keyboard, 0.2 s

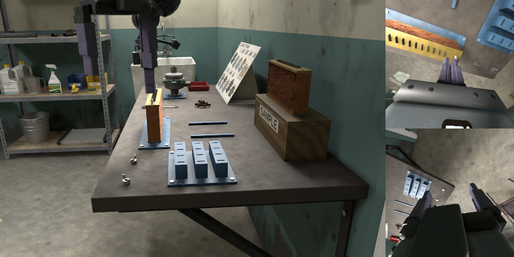R -114 59 496, 0 100 0, -73 0 -68, 94. L -137 193 945, 0 100 0, 19 0 -98, 6. Base. Camera 374, -1 33 95, 100 2 0

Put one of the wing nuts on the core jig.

L> a3 s18 q8 z8
